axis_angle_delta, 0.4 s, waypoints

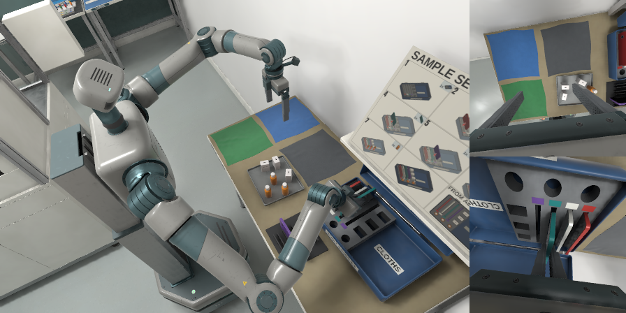R 714 -409 102, 68 4 -73, -5 100 0, 9. L 630 29 269, 0 0 -100, 0 -100 0, 128. Base. Camera 239 -775 1078, 13 63 -77, 90 -40 -18

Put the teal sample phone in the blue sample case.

right position: 0.0 0.1 -0.6; rotation: -0.17 -0.43 0.89 0.7; gripper: 0.0
left position: 0.0 0.0 0.0; rotation: -0.68 -0.73 0.04 0.1
base: 0.0 0.0 0.0
